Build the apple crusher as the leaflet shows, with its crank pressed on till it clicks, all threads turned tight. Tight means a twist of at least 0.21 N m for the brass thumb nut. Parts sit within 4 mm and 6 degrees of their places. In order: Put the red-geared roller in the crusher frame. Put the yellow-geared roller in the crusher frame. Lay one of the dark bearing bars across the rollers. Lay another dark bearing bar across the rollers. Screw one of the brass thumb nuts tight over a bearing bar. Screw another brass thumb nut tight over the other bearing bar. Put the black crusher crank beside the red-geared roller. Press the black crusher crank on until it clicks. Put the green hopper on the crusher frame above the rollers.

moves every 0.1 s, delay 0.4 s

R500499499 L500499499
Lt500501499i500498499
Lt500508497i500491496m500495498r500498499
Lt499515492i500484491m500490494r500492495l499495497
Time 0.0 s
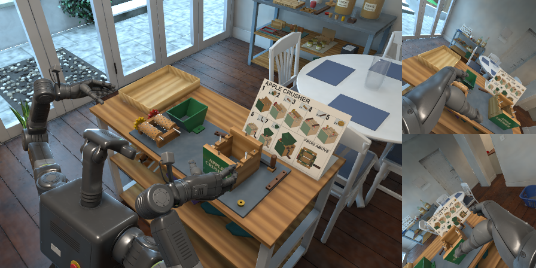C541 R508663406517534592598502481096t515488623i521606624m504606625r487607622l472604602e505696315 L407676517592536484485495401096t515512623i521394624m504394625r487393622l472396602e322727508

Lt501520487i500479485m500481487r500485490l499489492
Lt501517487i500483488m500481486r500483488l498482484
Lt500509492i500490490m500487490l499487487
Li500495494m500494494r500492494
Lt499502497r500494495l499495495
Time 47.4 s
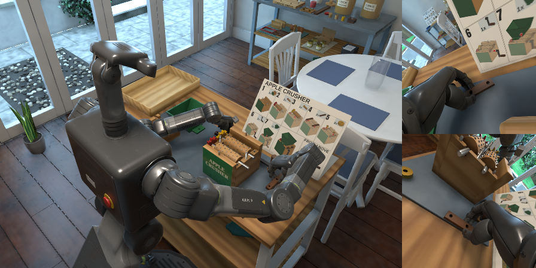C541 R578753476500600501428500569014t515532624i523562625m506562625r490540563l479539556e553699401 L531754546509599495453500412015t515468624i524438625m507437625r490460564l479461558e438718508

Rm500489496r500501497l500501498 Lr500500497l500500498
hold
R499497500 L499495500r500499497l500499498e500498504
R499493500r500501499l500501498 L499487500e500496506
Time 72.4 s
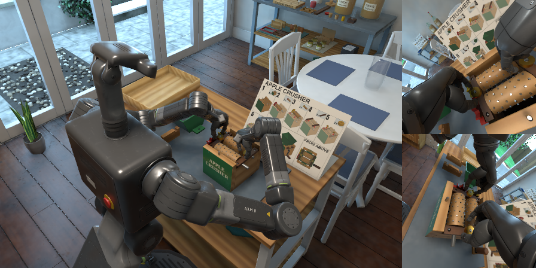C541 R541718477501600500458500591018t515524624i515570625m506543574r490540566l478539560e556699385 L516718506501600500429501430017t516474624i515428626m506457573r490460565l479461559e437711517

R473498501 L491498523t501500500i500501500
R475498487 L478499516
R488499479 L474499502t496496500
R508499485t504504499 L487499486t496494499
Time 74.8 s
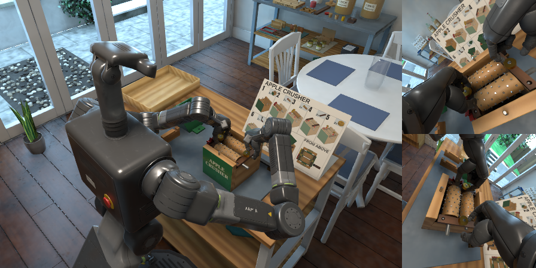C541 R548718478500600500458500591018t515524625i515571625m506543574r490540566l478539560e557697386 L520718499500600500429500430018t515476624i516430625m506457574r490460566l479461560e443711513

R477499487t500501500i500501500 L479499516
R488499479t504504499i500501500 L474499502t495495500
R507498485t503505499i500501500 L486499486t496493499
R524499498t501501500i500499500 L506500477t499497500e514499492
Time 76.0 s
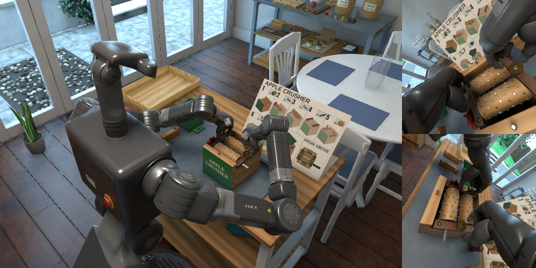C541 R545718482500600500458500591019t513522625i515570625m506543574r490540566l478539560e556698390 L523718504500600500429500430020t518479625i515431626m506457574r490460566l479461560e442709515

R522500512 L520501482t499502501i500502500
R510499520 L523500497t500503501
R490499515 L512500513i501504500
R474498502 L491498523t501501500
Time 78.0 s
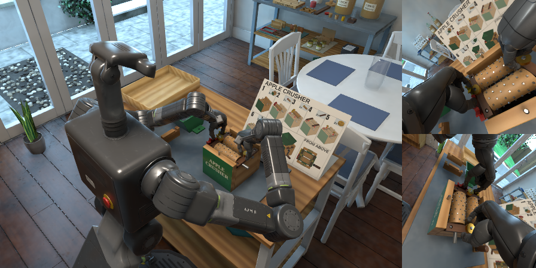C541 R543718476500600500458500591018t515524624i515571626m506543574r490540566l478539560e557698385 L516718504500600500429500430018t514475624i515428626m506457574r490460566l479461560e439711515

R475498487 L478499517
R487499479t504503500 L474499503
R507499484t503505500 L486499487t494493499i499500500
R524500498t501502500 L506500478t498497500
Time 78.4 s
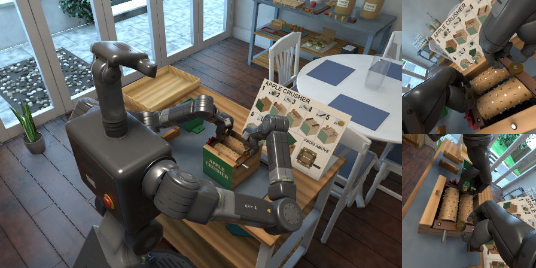C541 R545718482500600500458500591019t513523624i515570625m506543574r490540566l478539560e556698390 L523718504500600500429500430020t518479625i515431625m506457574r490460566l479461560e441709516

R523500512 L519500483t500499500
R510500521 L523500498t501501500
R490499515t500499500 L511499513t501501500i501504500
R474498501 L492498522
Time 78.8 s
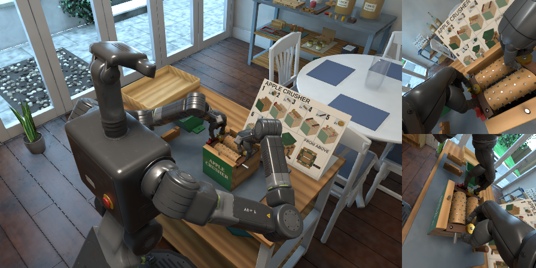C541 R543718476501600500458500591017t515524624i515570626m506543574r490540566l478539560e557698385 L516718504500600500429500430018t514476624i515429625m506457574r490460566l479461560e439711515

R475498487 L477499517i500499500
R487499479t504503500 L473499503i500499500
R507499485t503504500 L485500487t495492499
R524499498 L505500478t498497500i499501500
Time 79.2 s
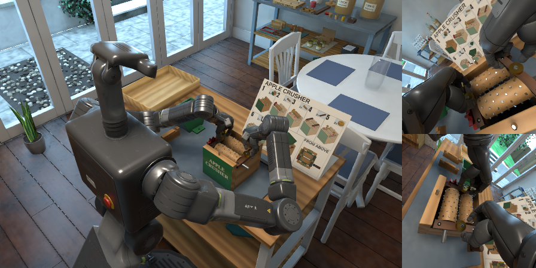C541 R545718482500600500458500591019t513523624i515570625m506543574r490540566l478539560e556698390 L523718504500600500429500430020t517479625i515430625m506457574r490460566l479461560e442710515

R525499507t500501500 L515500479e519497491
R517500506t499500500 L512499486t501501500i501505499
Lt501501500i501506499
Li500502500
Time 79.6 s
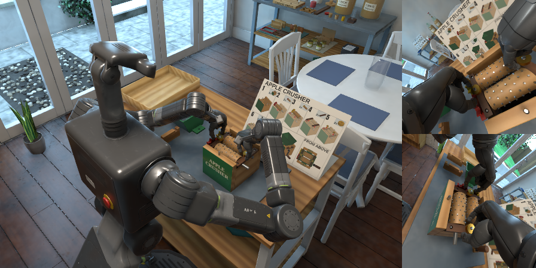C541 R543718476500600500458500591018t515524624i515571626m506543574r490540566l478539560e557699385 L516718504500600500429500430018t515476624i515428626m506457574r490460566l479461560e439711515

R497498499
hold
hold
R494499510 L506500508
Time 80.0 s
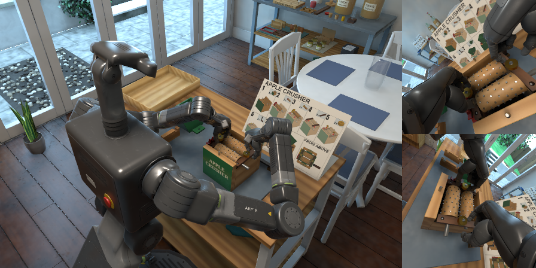C541 R549718478500600500458500591017t515524624i515570625m506543574r490540566l478539560e557698386 L521718500500600500429500430017t515476624i515431625m506457574r490460566l479461560e443710514

R488499517 L511499516
R478499510 L500499523
R474499494 L484499523
R482499481t503502500 L475500510
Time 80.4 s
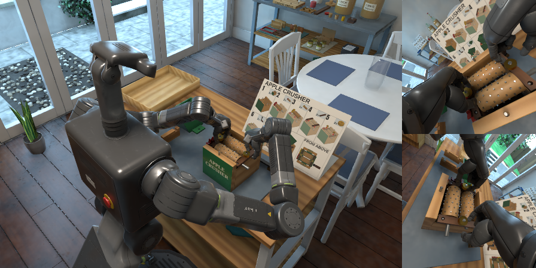C541 R549718478500600500458500591017t515524624i515570626m506543574r490540566l478539560e557698387 L520718500500600500429500430018t515476624i515430626m506457574r490460566l479461560e443710514

R498499479t506505500 L478500494t493493499
R517499492t502502500 L495500481t495495499
R526499506 L512501479t494498499
R517499518 L522500491t499500500
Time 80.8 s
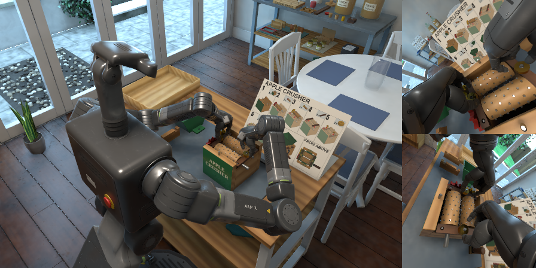C541 R541718480500600500458500591021t512520625i515570625m506543574r490540566l478539560e556699387 L520718507500600500429500430023t519482625i515430626m506457574r490460566l479461560e438710517

R501500519 L520500506t501502500i501505499
R481499509 L502498519
R473498494 L483499521e481498513
R481498482 L474499510i500499500
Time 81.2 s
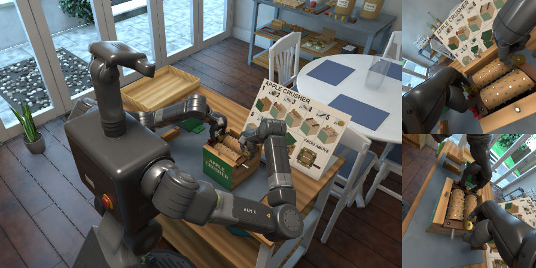C541 R547718479500600500458500591018t515524625i515572626m506543574r490540566l478539560e557698387 L519718501500600500429500429017t513474624i514427626m506457574r490460566l479461560e442711514

R497499480 L478500495t495493499
R517499491 L496500481t497496500
R525500505 L513501478t495500501
R516500518 L522500490t498501501
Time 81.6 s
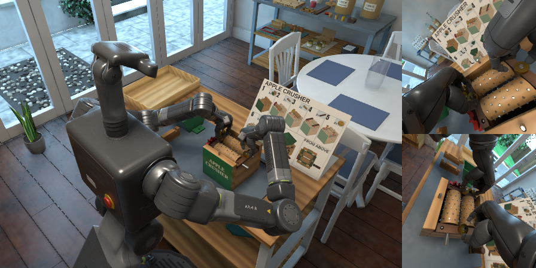C541 R541718480500600500458500591020t513521625i515570625m506543574r490540566l478539560e556699387 L520718507500600500429500430022t518481625i515431625m506457574r490460566l479461560e438710517

R500500520 L519501506t500501500i501504500
R481499509 L501499520
R473498494 L483499522t501501500
R481499482 L474499510
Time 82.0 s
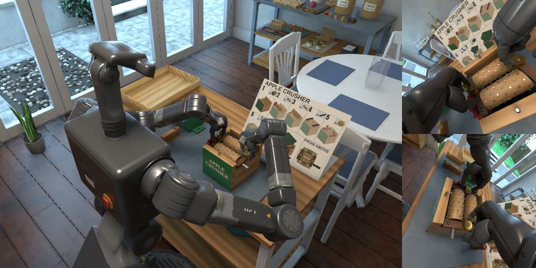C541 R547718478500600500458500591019t515524625i515572626m506543574r490540566l478539560e557698387 L519718501500600500429500429018t514475624i515427626m506457574r490460566l479461560e442710514

R497499480 L478500495t494493499
R517499491 L496500481t496495499
R526499506 L513501478e519498492
R517500518e502494515 L522500490t498501500e519494495
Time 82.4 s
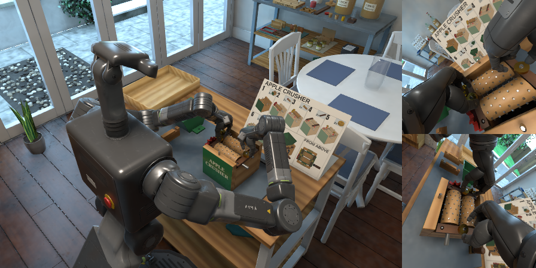C541 R541718480500600500458500591021t513521625i515570625m506543574r490540566l478539560e556699387 L520718507500600500429500430023t519482625i515430626m506457574r490460566l479461560e438710517

R500500520 L519500506t501502500
R480499509 L501499520
R472498494 L483499521
R481499481 L474499510
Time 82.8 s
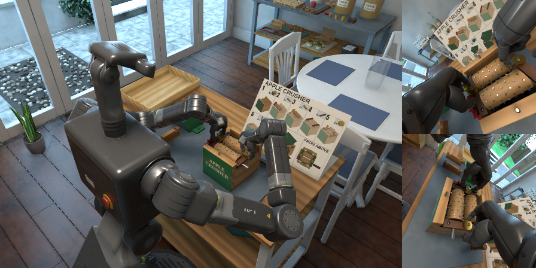C541 R547718479500600500458500591019t515524625i515572626m506543574r490540566l478539560e557698387 L519718501500600500429500429017t514474624i515427626m506457574r490460566l479461560e442710514

R497499480 L477500495t494494500
R517499492 L496500481t497496500
R525499506 L514501478t495501500
R517500517 L522500490
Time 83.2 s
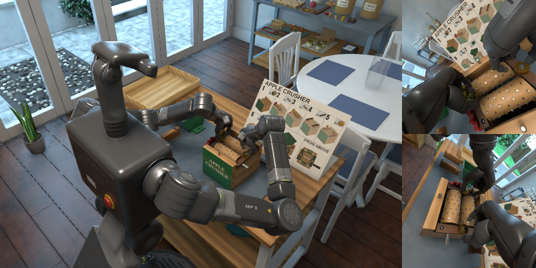C541 R541718480500600500458500591021t512521625i515570625m506543574r490540566l478539560e557699387 L520718507500600500429500430022t519481625i515431626m506457574r490460566l479461560e438710517

R501500519 L519501506t500501500
R480499509 L502499520
R472498494 L483499522
R481499482 L474500510
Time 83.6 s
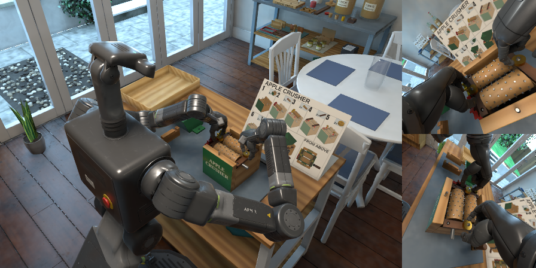C541 R547718479500600500458500591018t515524625i515572626m506543574r490540566l478539560e557697387 L519718501500600500429500429018t514475624i515427626m506457574r490460566l479461560e442710514

R497499480 L477500495t494494499
R517499491 L496500480e506501496
R526499505 L514500477
R517499517 L522501489t500504501
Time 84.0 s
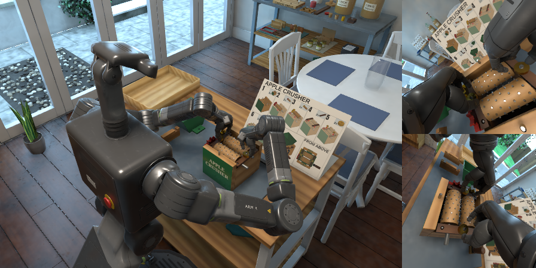C541 R541718480500600500458500591020t513521625i515570625m506543574r490540566l478539560e557699387 L520718507500600500429500430022t519481625i515431626m506457574r490460566l479461560e438710517

R501500520 L519500506
R480499509 L501499520
R472498495 L483499522t501500500
R481499482 L474500510i499499500
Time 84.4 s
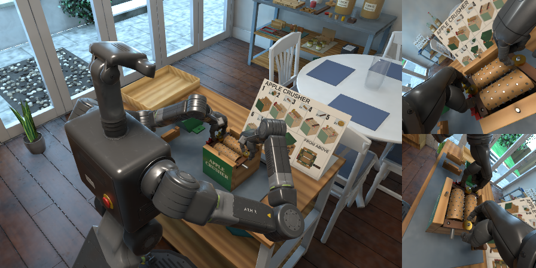C541 R547718478500600500458500591019t515524625i515572626m506543574r490540566l478539560e557697387 L519718501500600500429500430018t514475624i515427626m506457574r490460566l479461560e442710514

R497500480 L478501495t493494499
R518500491 L496500481
R527499504 L512500476t499501500
R521499507 L513500481
